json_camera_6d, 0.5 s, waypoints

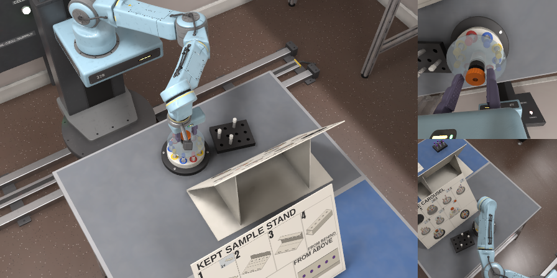R -88 -6 1619, -3 57 82, -87 39 -30, 44. Camera 1445, 3 -57 -82
{"arm": {"position": [-0.088, -0.006, 1.619], "rotation": [0.492, 0.722, -0.486, -0.870, 0.388, -0.304], "gripper": 0.044}}

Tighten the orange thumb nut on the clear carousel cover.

{"arm": {"position": [-0.069, 0.003, 1.613], "rotation": [0.998, -0.032, 0.053, 0.057, 0.820, -0.570], "gripper": 0.044}}
